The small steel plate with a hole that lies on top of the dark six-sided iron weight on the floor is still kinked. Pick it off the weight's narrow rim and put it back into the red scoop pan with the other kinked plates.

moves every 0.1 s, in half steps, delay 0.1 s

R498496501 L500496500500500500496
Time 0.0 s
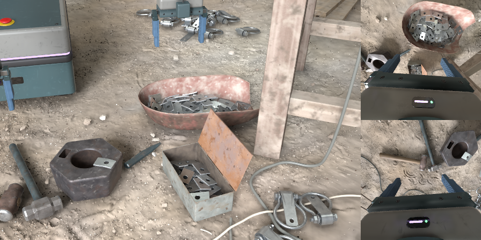C534 R397635454500600500597500524110e349565529 L499632535500600500597500524110e476581622

L492502493497502499500
L481510478496506500489
L465522457491510500500
L449534438487516501492
L437542421483518501500
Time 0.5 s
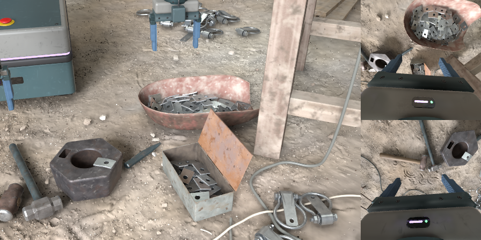C534 R397635454500600500597500524110e349565529 L495636529500600496598501519091e471585618

L430546411480522500492
L425550405479522498500
L422550404479524498492
L422552404479524498500
L422552404478524501495
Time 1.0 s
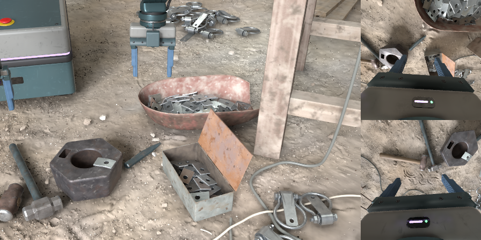C534 R397635454500600500597500524110e349565529 L479647509497598482600503502075e454594605

L423554406478524501500
L425556405478524499500
L426560407478524499500
L428564407478524499500
L439566416480522500500
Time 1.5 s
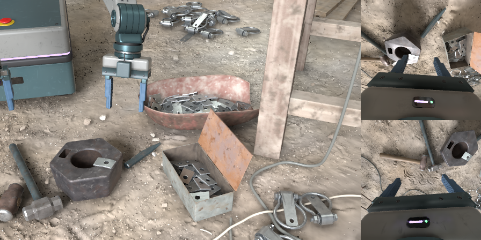C534 R397635454500600500597500524110e349565529 L465659490493595469599502485070e442597594

L451566428482518499500
L467558447487514500500
L480546465489510501500
L492528482493508499500
L497514493496504500500
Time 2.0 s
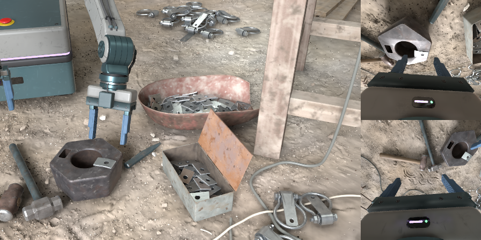C534 R397635454500600500597500524110e349565529 L456673477488591460596500473070e435594581

hold
hold
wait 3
L500494500
L500492500
hold
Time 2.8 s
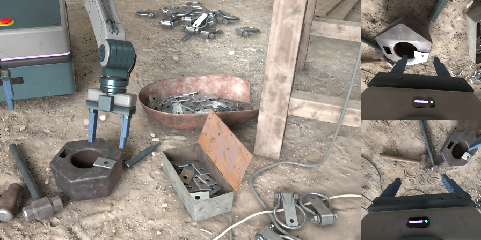C534 R397635454500600500597500524110e349565529 L456673477488591459596500472070e435594580

hold
hold
L501508493
L504520485
L502532475
L501540473
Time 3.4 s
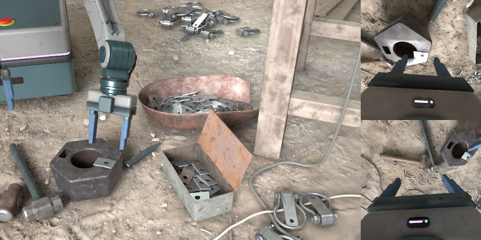C534 R397635454500600500597500524110e349565529 L457675475488591459596500472070e435592576

L499538474
L498534481499502498500
L499524487
L498514492
L498506496
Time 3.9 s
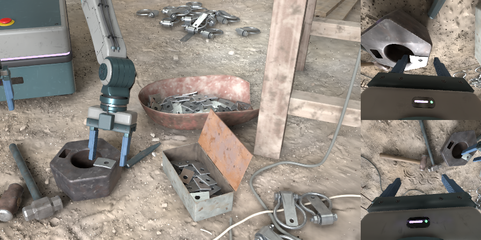C534 R397635454500600500597500524110e349565529 L457683471488591459596500471070e436587567

hold
hold
L500496500500500500493
hold
L500496500
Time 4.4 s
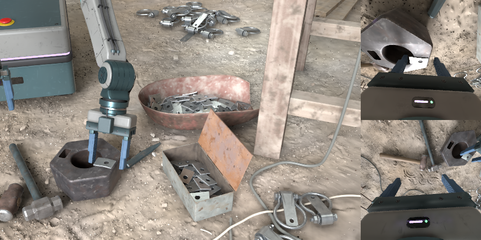C534 R397635454500600500597500524110e349565529 L456684470488591459596500471070e436586564

hold
L501496502500500500493
hold
L500496500500500500493
L498496501
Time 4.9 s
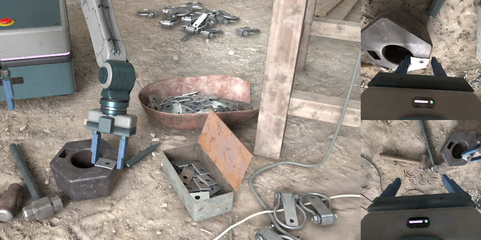C534 R397635454500600500597500524110e349565529 L456684470488591459596500471049e436586564

L498496501500500500493
hold
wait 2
L500482500500500500493
L502464504500500500504
L512444516
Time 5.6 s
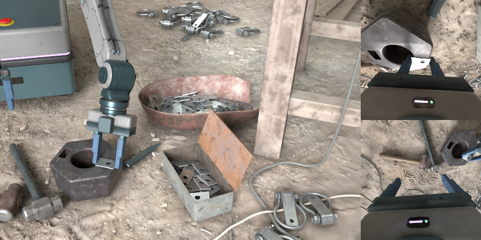C534 R397635454500600500597500524110e349565529 L456684470488591460596500471048e436586565

L524432533
L543436559502500499500
L558446581504500498500
L570462598
L575474604504500498500
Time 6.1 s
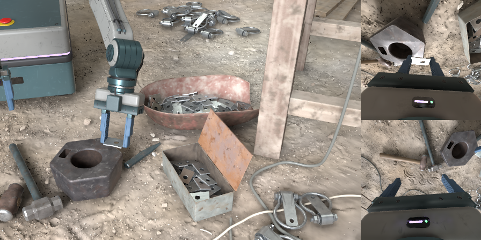C534 R397635454500600500597500524110e349565529 L463672479488591461596500471048e439594581

L577486605
L577492605504500500500
L578496607
L578496607504500498500
L578496607
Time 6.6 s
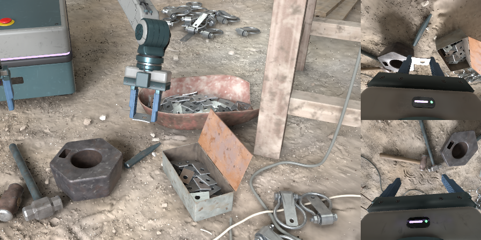C534 R397635454500600500597500524110e349565529 L479669501489592463596500472048e451595602

L577498605504500498500
L578500607
L577504605504500500500
L577508605504500498500
L577514603504500498500
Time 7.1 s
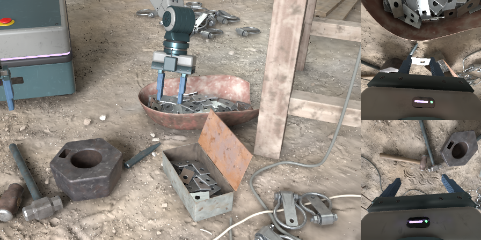C534 R397635454500600500597500524110e349565529 L495670524490593465596500472048e463590620

L568522594
L559528579502500499500
L541530556
L528526538
L514516520
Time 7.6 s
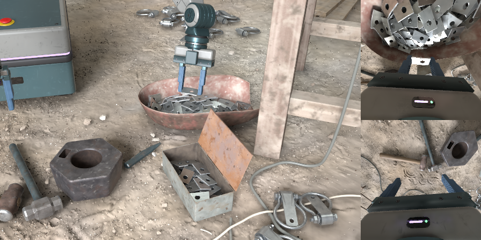C534 R397635454500600500597500524110e349565529 L509675543490594467596500471048e471584630

hold
hold
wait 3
L497496499
hold
L497496499
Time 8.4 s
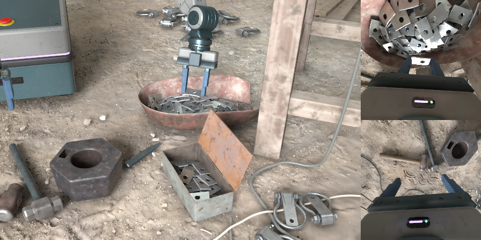C534 R397635454500600500597500524110e349565529 L511677545490594467596500472048e471584630

hold
hold
L504502514
L511508528
L517514545
L520518552
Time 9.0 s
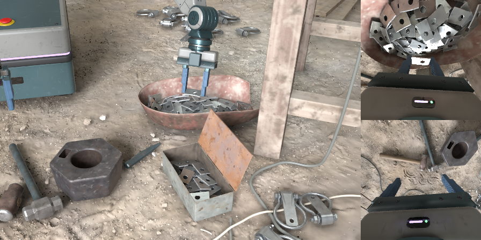C534 R397635454500600500597500524110e349565529 L511679548490594467596500472048e471584632

L522522556
L521526554
L517528541
L509530529
L504524514
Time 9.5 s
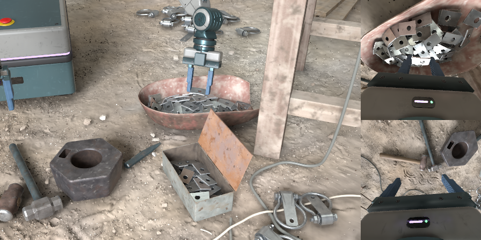C534 R397635454500600500597500524110e349565529 L515684558490594467596500472048e472583634

L501516506500500500511
L501506502
hold
L500498500
hold
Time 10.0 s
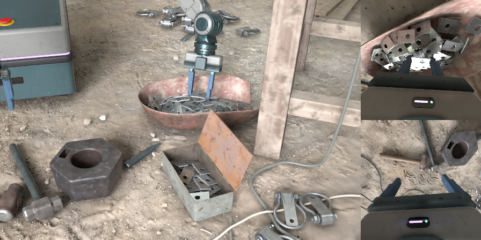C534 R397635454500600500597500524110e349565529 L516688559490594467596500471048e471584632

hold
L500494500
L500482500
L500464500499500498515
L500438500
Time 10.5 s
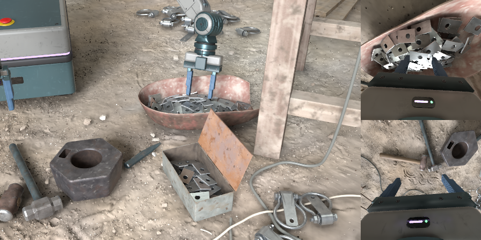C534 R397635454500600500597500524110e349565529 L516687559490594467596500472059e471584632

L500414500500500500521
L500392500
L500380500500500500516
L498388501500500500500
L496408500
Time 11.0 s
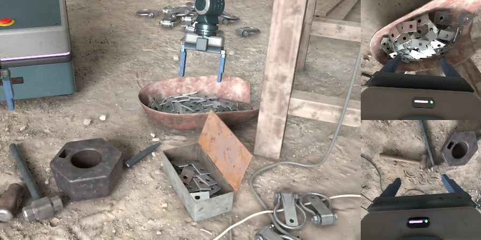C534 R397635454500600500597500524110e349565529 L516670559491594467596500472110e478574645

L496442500
hold
hold
hold
hold
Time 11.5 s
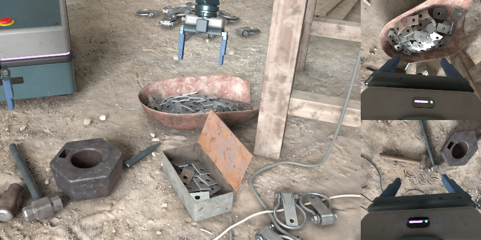C534 R397635454500600500597500524110e349565529 L516658559490594467596500472110e484566650

hold
hold
L503496501
hold
hold
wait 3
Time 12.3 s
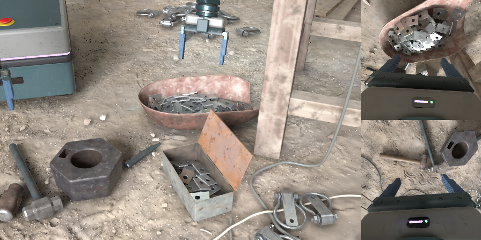C534 R397635454500600500597500524110e349565529 L516658559490594467596500472110e485566650

hold
hold
hold
hold
hold
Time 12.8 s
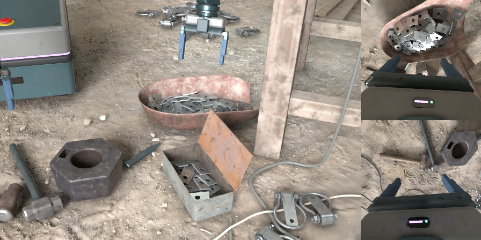C534 R397635454500600500597500524110e349565529 L516658559490594467596500472110e485566650

done
